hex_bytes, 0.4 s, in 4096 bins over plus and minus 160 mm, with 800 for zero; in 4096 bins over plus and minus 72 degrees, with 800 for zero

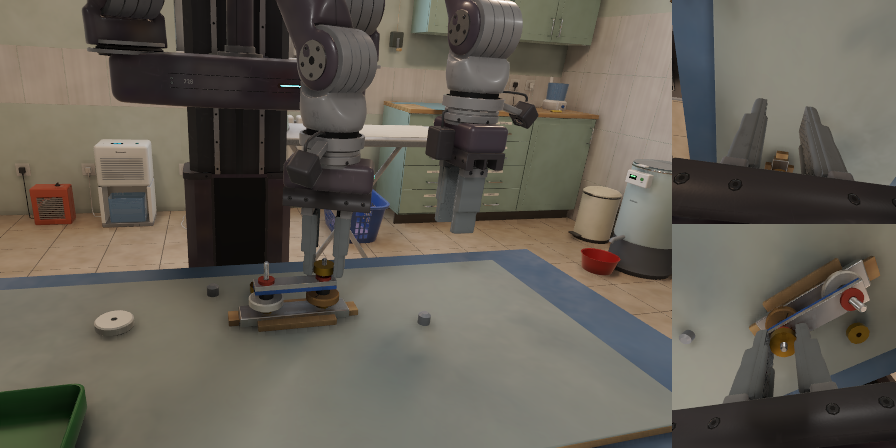R 0 229 498, 0 100 0, -100 0 9, 24. L 164 187 564, 0 100 0, 25 0 -97, 33. Base. Camera 308, 2 34 94, 100 -6 0

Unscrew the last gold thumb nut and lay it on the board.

8008008007FC80245DC61800800800800800800A6C800800800
